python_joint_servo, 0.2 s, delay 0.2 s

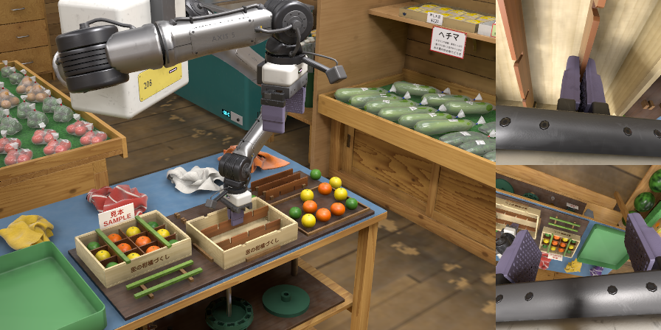R joints 117 51 -103 93 107 -97 42, 537 -313 608, 0 0 -100, 0 -100 0, 94. L joints 44 37 -114 114 30 -67 -21, 223 147 64, 0 0 -100, -86 50 0, 3. Torso joints 565. Base. Camera 901 -1306 1019, -36 82 -44, 92 40 0
right.servo_j([2.039, 0.884, -1.804, 1.628, 1.870, -1.688, 0.727])
right.gripper.move(0.094)
left.servo_j([0.776, 0.641, -1.991, 1.988, 0.532, -1.177, -0.370])
left.gripper.move(0.003)
torso.move(0.565)
base.move(0.000, 0.000, 0.000)

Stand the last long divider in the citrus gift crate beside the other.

left.servo_j([0.753, 0.624, -1.993, 1.931, 0.519, -1.142, -0.379])
left.gripper.move(0.000)
